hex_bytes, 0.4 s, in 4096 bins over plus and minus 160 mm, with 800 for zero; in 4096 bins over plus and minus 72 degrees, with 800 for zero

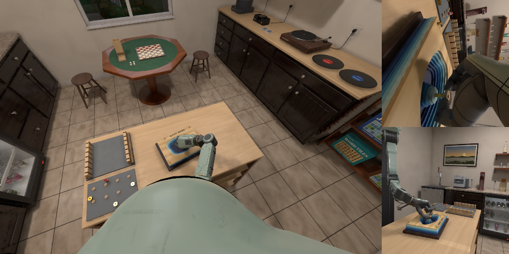R -67 878 523, -28 72 64, -95 -11 -29, 9, tips 22 36 129, 24 74 131, 8 54 78, -13 51 69. Base. Camera 954, 0 80 59, 100 0 0

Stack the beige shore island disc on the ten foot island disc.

81B80080C800800800FFF8008008008077F17FA800800800800800800800800800
